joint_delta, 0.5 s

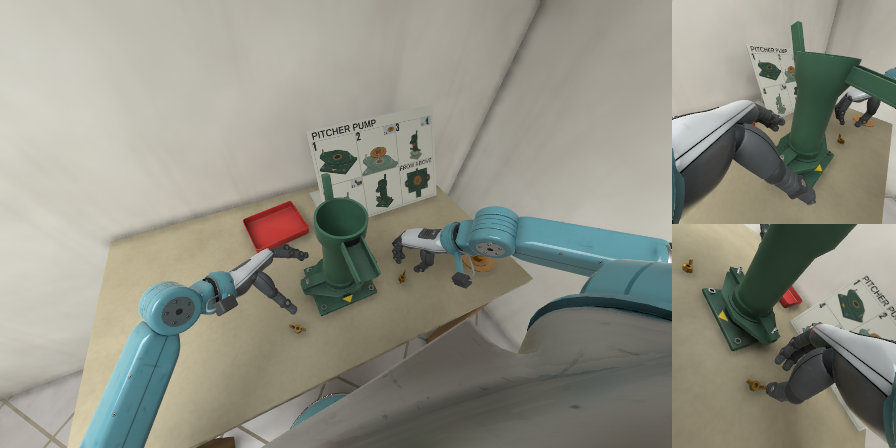R joints -41 66 16 133 43 -42 19, 324 -339 91, 0 0 -100, 93 36 0, 30, tips 15 24 124, 24 69 126, 6 70 125. L joints 22 13 -37 109 53 -61 24, 379 -72 144, -36 -65 -67, -85 53 -6, 96, tips 15 12 123, 24 -106 124, 6 -106 125. Torso joints 320. Base. Head -28 50. Camera 132 -36 611, 57 -30 -77, -46 -89 0

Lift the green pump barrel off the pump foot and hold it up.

R500500500500500500500501t500500500i500500500m500500500 L558493464381710654512500t500500500i500500500m500500500 B500500500
